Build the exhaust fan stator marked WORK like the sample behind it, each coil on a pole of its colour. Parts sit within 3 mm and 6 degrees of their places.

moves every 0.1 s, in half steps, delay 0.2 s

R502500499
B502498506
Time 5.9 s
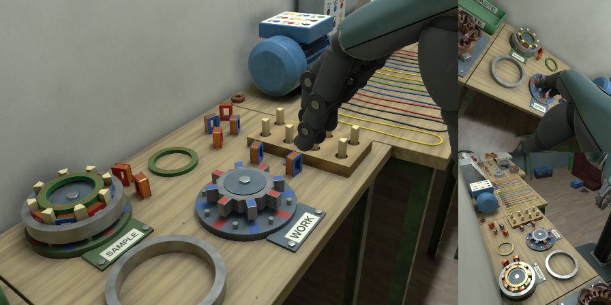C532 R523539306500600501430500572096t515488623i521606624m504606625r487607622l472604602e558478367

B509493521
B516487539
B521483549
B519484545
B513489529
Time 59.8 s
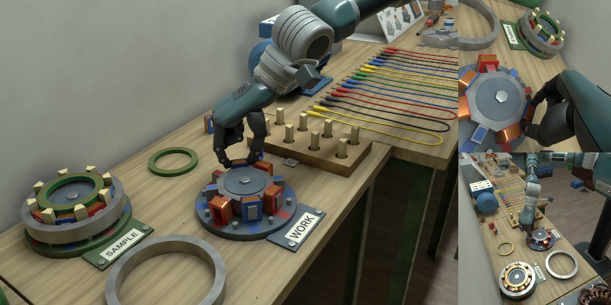C532 R499593393499600500401499490014t515527624i516566626m506545562r490543556l478542551e597523429

R498438514501502502500t500498500i500502500e513466500
R498426532503504500500i500502500m500499503r500499502l500499501
R494442566504508499500t500495500i499505500m500499506r500498506l501498505
R494472596507510499500m500500507r500499505l500499504
R491494621510514500500i499504500m500500506r500499503l501498504
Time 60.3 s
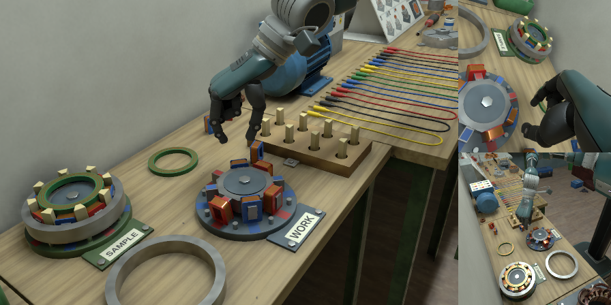C532 R499580397498600500400499491017t515524624i516569626m506545564r490542557l478541551e599518429

R490498630512516499500m500500505r500500502l501499504e508502501
R488498634512516499500m500499504l501499504
R488498634512514499500m500499503r500500502l500501503
R490502635512514499500m500500502r500500502l500500502
R490510633512516499500e475508497
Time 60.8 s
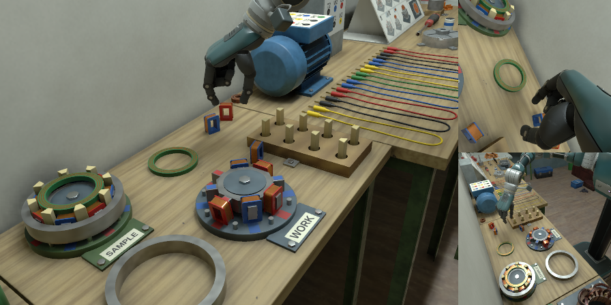C532 R497579428500600508400500503023t515521624i515574626m506544573r490541562l479539558e602517429

R490532617510514500500r500500502
R492554593510510500500r500500502
R496562559507506499500
R496550531504504499500
R499526508
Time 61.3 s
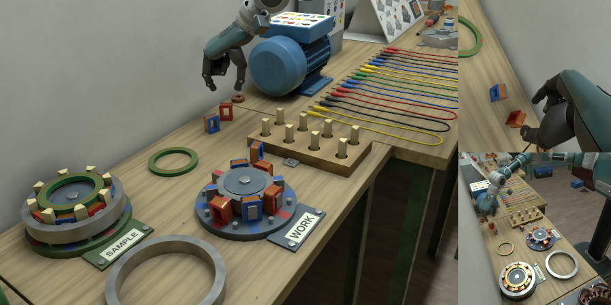C532 R494586458503599516401501514023t515521624i515574626m506544574r490541565l479539559e596521428

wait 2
R500498497
hold
R500502497
R500506497
R500514497
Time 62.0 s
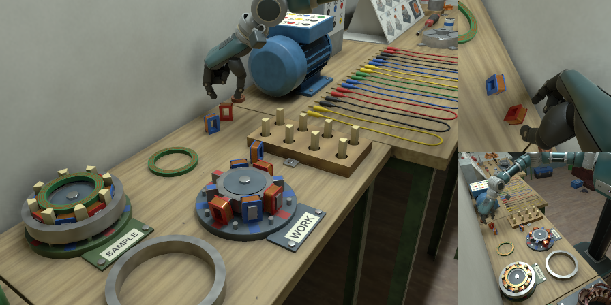C532 R494591461503599517401501515023t515521624i515574626m506544574r490541566l479539559e594525428

R499522496
R500524497t500505500i500494500
R500518497
R502510496t500505500i500493500
Rt500504500i500493500
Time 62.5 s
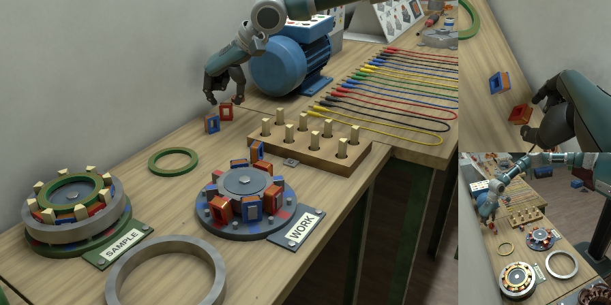C532 R494595461503599517401501515022t515521624i515573626m506544574r490541566l479539559e593527428

Rt500504500i500493500
Rt501503499i501495498
R500500497t501511497i502488496m500500498r500500498l500501498
R500498497t502519494i503482493m500500497r500500497l501500497
R500488497t502521494i503481494
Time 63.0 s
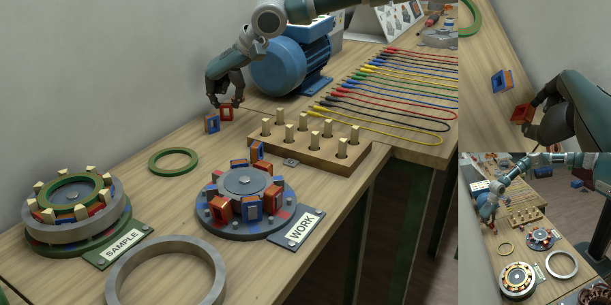C532 R494597461503599517401500515014t515525625i515566626m506544574r490541566l479539559e593528428

R501470494m500500497r500500497l501501497
R499440486501496502500i503481494m500500497r499500497l501500498
R498416471501490502500m500500497l500500498e510462503
R494418441500474500500m500500497r500500497l500500498e514466502
R491440408499462498500e508478501
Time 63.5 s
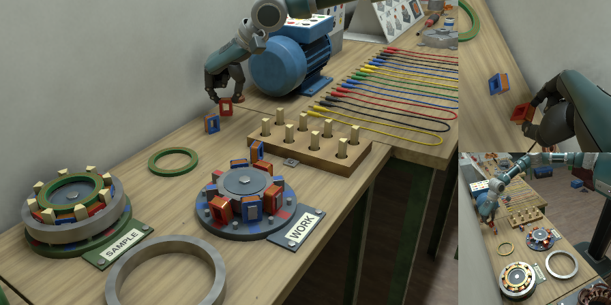C532 R494592460503599517401500514013t515526624i516565625m506544570r490541561l479540555e594526428

R487470380499450498500m500500497r500501497l500501498e506498501
R484490367500442500500e497508500
R484498360500438500500m500500497l500501498e486510498
R484500357498438501500e479510496
R484500357498438501500m500501498r500501499l500501499
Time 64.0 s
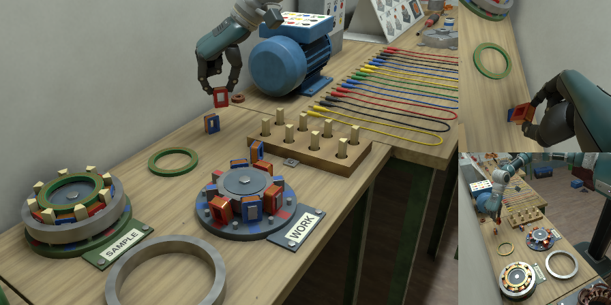C532 R491579438497599517402500481013t515526624i516565625m507544566r490541558l479540553e597521428

R485500359499440498500
R486498369499444498500
R487502383499450498500
R492514415498462501500e464518490
R495528445500476500500e475516491
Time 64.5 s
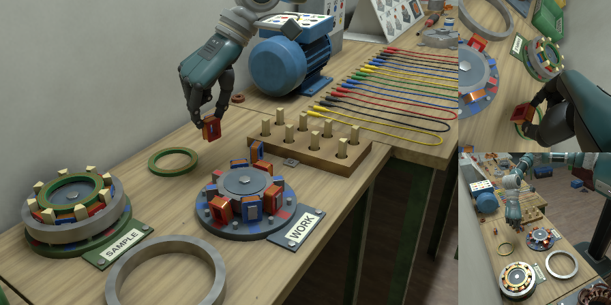C532 R487579403490599513425501434013t515526624i516565625m507545563r490542556l478541551e588524427

R499550476500490500500e482524494
R500564490e492532496
R502552499
R500526497
R499504498
